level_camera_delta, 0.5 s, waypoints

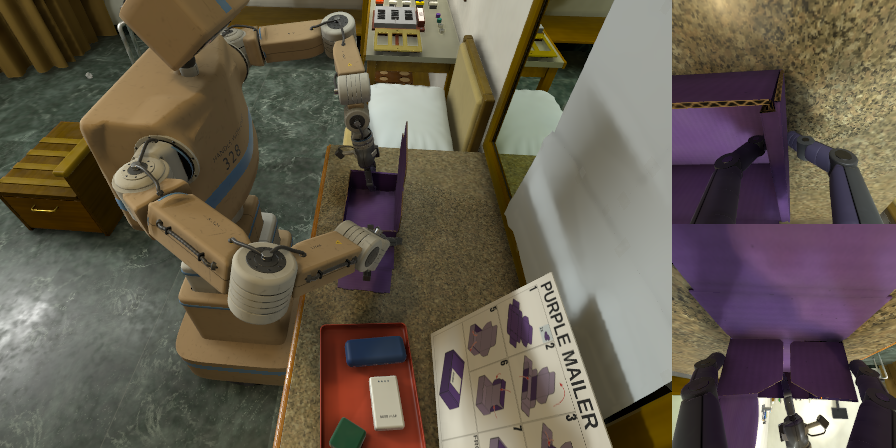R 84 751 622, 9 70 71, -99 0 14, 126, tips 0 -76 145, 0 82 141. L 111 765 837, 25 97 -7, 15 3 99, 2, tips 0 9 143, 0 -10 144. Base. Camera 785, 0 75 66, 100 0 0

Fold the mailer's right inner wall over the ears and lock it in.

R494495474498500500499t500493496i500501500 L500501500500500500498t500476486i500533479 B500500500
